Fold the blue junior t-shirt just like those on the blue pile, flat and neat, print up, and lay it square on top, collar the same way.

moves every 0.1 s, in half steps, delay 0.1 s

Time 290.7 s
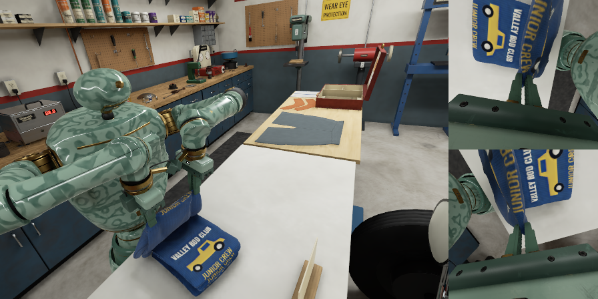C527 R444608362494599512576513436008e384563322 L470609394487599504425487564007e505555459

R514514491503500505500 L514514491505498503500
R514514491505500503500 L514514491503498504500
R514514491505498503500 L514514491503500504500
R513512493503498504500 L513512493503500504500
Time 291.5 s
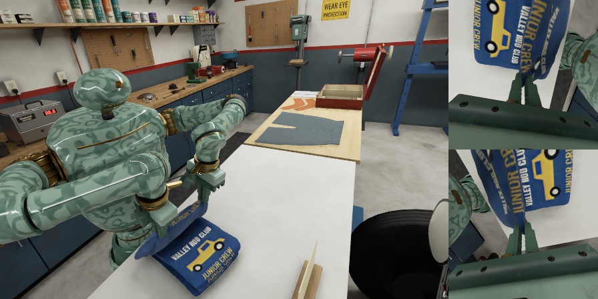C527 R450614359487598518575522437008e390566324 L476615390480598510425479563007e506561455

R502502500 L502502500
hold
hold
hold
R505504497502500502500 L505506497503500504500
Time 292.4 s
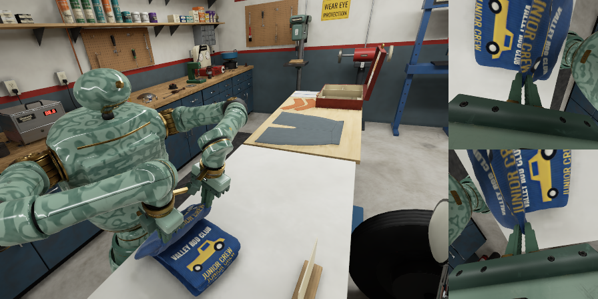C527 R453616357484597521574526438008e392567325 L478618389477596512426474562007e505563453

R511514494503500504500 L512514491503500504500
R513514493503500504500 L512514491503500505500
R512514491503500504500 L511514494503500504500
R511514492503500504500 L511514494503500504500
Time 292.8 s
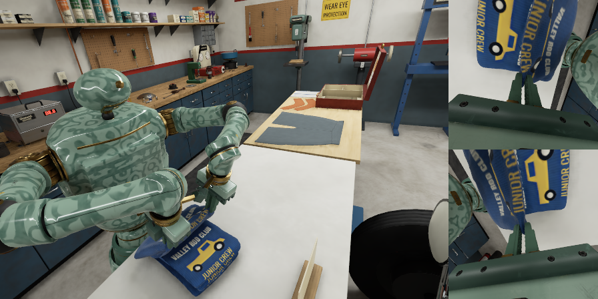C527 R455620355480595523573530439008e396569327 L481621387473595516427470561007e505566450

R511512494503500504500 L511514494503500504500
R511514494503500504500 L511514492505500503500
R511514494503500504500 L512514491505500503500
R511514494503500504500 L512514491503498504500
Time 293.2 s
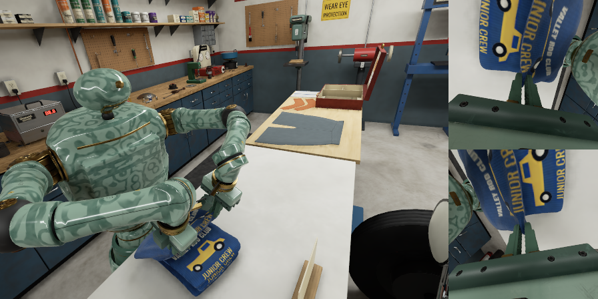C527 R458623353477594526572534440008e399570328 L483624385471594518428466560007e504569447

R511514494505500503500 L511514494503500504500
R513514493505500503500 L511514494503500504500
R512516491503500504500 L511514494503500504500
R511516494503500504500 L511516494503500504500
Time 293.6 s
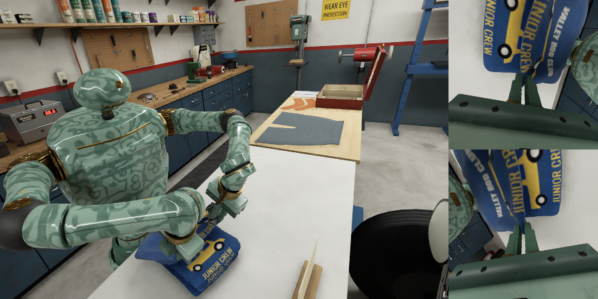C527 R460626352475592529571538441008e403572331 L486628383468592521429462559007e502572444

R511516494503500505500 L512516491503500504500
R511516494 L512516491503500504500
R513516493503502504500 L513516493503500504500
R511516494503502504500 L511516494503500504500
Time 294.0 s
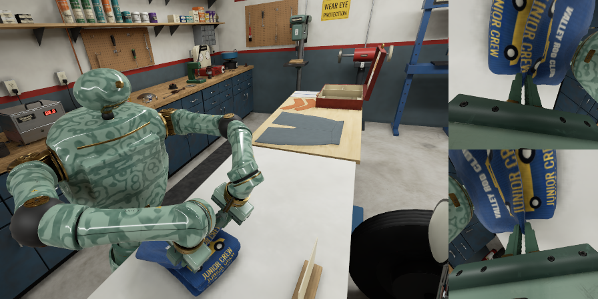C527 R463630350471591531570542442008e407574334 L489631381465591523430458558007e501575441

R511516494503500504500 L511516494503500504500
R511514494 L511514494e490522484
R509512494 L509512494500500502500e491524488
R507512496500500502500 L509512494
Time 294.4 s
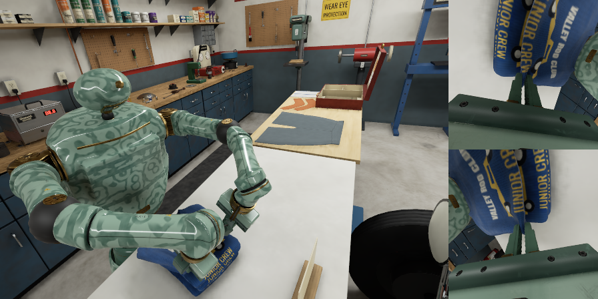C527 R466634348469589533568545442008e411576338 L491635380462589525432455557007e498579437

R507510496 L509512496
R509510496 L509510496502500500500
R507510496500500500500 L507510494
R507510496 L505510495500502500500e491518486
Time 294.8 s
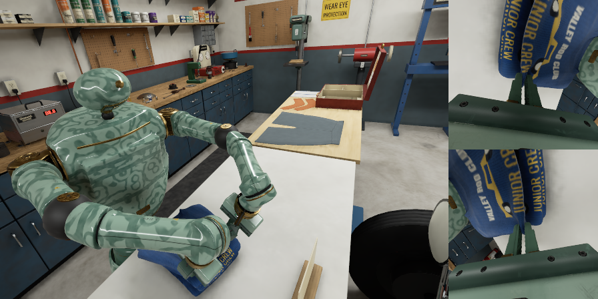C527 R468637347468589533568546443008e415578342 L494638379462589526432454557007e496582435

R507510496 L505508497e492520491
R505508497500500500500 L507508496500500500500e490512490
R504506497 L505506497e492504489
L504504497
